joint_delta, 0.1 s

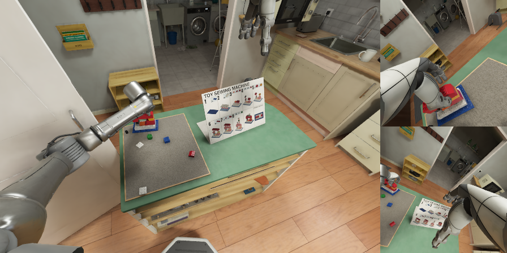R joints 89 59 -39 100 -103 100 -133, 585 -144 590, 0 0 -100, 99 16 0, 104, tips 9 -10 133, 25 112 135, 6 113 135, -11 113 131. L joints 44 36 -43 80 26 -68 54, 786 270 148, 1 -1 -100, -98 -18 -1, 46, tips 13 -19 134, 25 -81 135, 7 -81 135, -11 -44 65. Torso joints 889. Base. Camera 137 4 736, 67 3 -74, 4 -100 0

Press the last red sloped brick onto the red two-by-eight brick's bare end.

R499500500501500500501500m500500500 L486503497595494442515506t500503500i500497500m500497500r500501505 B500500500
